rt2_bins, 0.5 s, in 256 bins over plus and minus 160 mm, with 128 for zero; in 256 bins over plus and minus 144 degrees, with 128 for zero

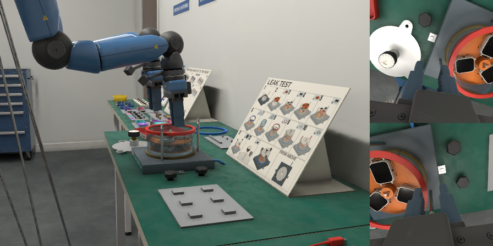R 500 -162 147, 9 -4 -100, -4 -100 4, 27. L 482 39 167, 8 3 -100, 13 -99 -2, 26. Base. Camera 174 -1214 342, 31 93 -18, 95 -31 1

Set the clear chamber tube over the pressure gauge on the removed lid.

0 128 137 101 128 128 128 183 144 101 90 129 127 120 184 128 128 128
